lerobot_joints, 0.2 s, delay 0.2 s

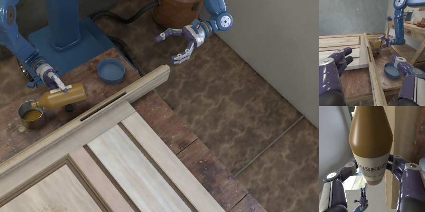R joints 99 48 117 129 -103 -15, 505 -371 123, 100 2 6, 6 10 -99, 55, tips 0 -35 145, 12 36 146, -12 37 146. L joints 111 -1 62 77 -89 -46, 624 -13 259, -16 -97 -18, -98 17 -6, 90, tips 0 54 145, 12 -53 147, -12 -53 147. Torso joints 672. Camera 1161 -731 1315, -30 43 -85, 65 75 15
{"right_j1.pos": 99.0, "right_j2.pos": 48.2, "right_j3.pos": 117.3, "right_j4.pos": 128.7, "right_j5.pos": -103.3, "right_j6.pos": -15.5, "right_grip.pos": 43, "right_thumb_x.pos": 0.0, "right_thumb_y.pos": -35.1, "right_thumb_z.pos": 144.7, "right_index_x.pos": 11.5, "right_index_y.pos": 36.5, "right_index_z.pos": 146.1, "right_middle_x.pos": -11.5, "right_middle_y.pos": 36.9, "right_middle_z.pos": 146.4, "left_j1.pos": 110.7, "left_j2.pos": -1.2, "left_j3.pos": 61.7, "left_j4.pos": 77.2, "left_j5.pos": -89.3, "left_j6.pos": -46.3, "left_grip.pos": 72, "left_thumb_x.pos": 0.0, "left_thumb_y.pos": 54.2, "left_thumb_z.pos": 145.2, "left_index_x.pos": 11.5, "left_index_y.pos": -53.4, "left_index_z.pos": 146.7, "left_middle_x.pos": -11.5, "left_middle_y.pos": -53.0, "left_middle_z.pos": 146.9, "t1.pos": 672.0}

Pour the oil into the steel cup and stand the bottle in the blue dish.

{"right_j1.pos": 100.7, "right_j2.pos": 51.0, "right_j3.pos": 118.1, "right_j4.pos": 126.2, "right_j5.pos": -102.1, "right_j6.pos": -10.8, "right_grip.pos": 31, "right_thumb_x.pos": 0.0, "right_thumb_y.pos": 2.5, "right_thumb_z.pos": 130.0, "right_index_x.pos": 11.5, "right_index_y.pos": 3.7, "right_index_z.pos": 137.1, "right_middle_x.pos": -11.5, "right_middle_y.pos": 5.0, "right_middle_z.pos": 138.2, "left_j1.pos": 110.7, "left_j2.pos": -1.2, "left_j3.pos": 61.7, "left_j4.pos": 77.2, "left_j5.pos": -89.3, "left_j6.pos": -46.3, "left_grip.pos": 72, "left_thumb_x.pos": 0.0, "left_thumb_y.pos": 54.1, "left_thumb_z.pos": 145.3, "left_index_x.pos": 11.5, "left_index_y.pos": -53.5, "left_index_z.pos": 146.5, "left_middle_x.pos": -11.5, "left_middle_y.pos": -53.2, "left_middle_z.pos": 146.9, "t1.pos": 672.0}
